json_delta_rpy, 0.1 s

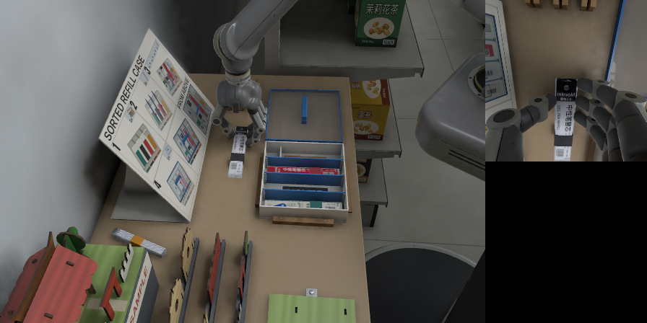R 599 174 34, 0 1 -100, -81 -59 -1, 28, tips 0 -27 175, 30 24 178, 0 24 178, -30 24 178. Base. Camera -67 861 894, 49 -50 -71, -75 -66 -4

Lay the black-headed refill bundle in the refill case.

{"arm": {"position": {"x": -6.5, "y": 2.3, "z": 17.0}, "rotation": {"roll": 0.7, "pitch": -2.1, "yaw": 3.3}, "grip": 0.09}}
